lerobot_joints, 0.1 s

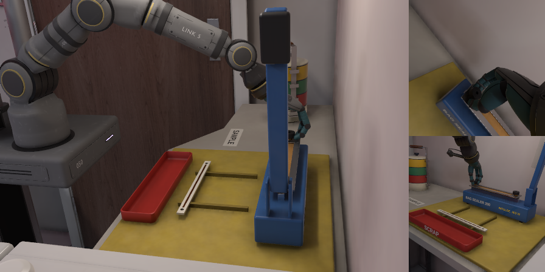R joints 6 47 18 74 -22 26 11, 653 76 111, -2 0 -100, 99 14 -2, 23, tips 9 23 103, 15 60 105, 3 58 104. Torso joints 524. Base. Camera 716 -825 491, -26 89 -39, 97 25 -7
{"j1.pos": 5.7, "j2.pos": 46.6, "j3.pos": 17.6, "j4.pos": 74.1, "j5.pos": -21.9, "j6.pos": 26.0, "j7.pos": 11.3, "grip.pos": 29, "thumb_x.pos": 8.6, "thumb_y.pos": 23.2, "thumb_z.pos": 103.0, "index_x.pos": 15.2, "index_y.pos": 60.1, "index_z.pos": 104.8, "middle_x.pos": 2.9, "middle_y.pos": 58.1, "middle_z.pos": 103.8, "t1.pos": 523.9, "forward.pos": 0.0, "left.pos": 0.0, "turn_left.pos": 0.0}

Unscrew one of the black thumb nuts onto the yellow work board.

{"j1.pos": -18.4, "j2.pos": 48.3, "j3.pos": -9.4, "j4.pos": 68.8, "j5.pos": -27.4, "j6.pos": 38.0, "j7.pos": 60.0, "grip.pos": 41, "thumb_x.pos": 12.2, "thumb_y.pos": 19.5, "thumb_z.pos": 104.5, "index_x.pos": 17.2, "index_y.pos": 62.2, "index_z.pos": 105.3, "middle_x.pos": 3.8, "middle_y.pos": 62.6, "middle_z.pos": 105.3, "t1.pos": 522.9, "forward.pos": 0.0, "left.pos": -0.1, "turn_left.pos": 0.0}
